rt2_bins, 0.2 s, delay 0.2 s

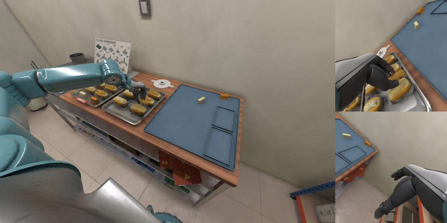R 482 -299 271, 0 0 -100, 100 0 0, 96, tips 15 -12 123, 21 106 124, 4 106 125. L 490 416 117, 0 0 -100, -99 -11 0, 17, tips 15 -32 125, 22 -64 126, 4 -65 125. Base. Head 32 44. Camera 160 43 492, 61 38 -69, 52 -85 0

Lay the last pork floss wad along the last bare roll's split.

0 128 128 128 128 128 128 0 128 128 128 128 128 128 128 128 128 128 134 124 128 128 128 249 128 128 128 128 128 128 128 128 128 128 128 128 128 128
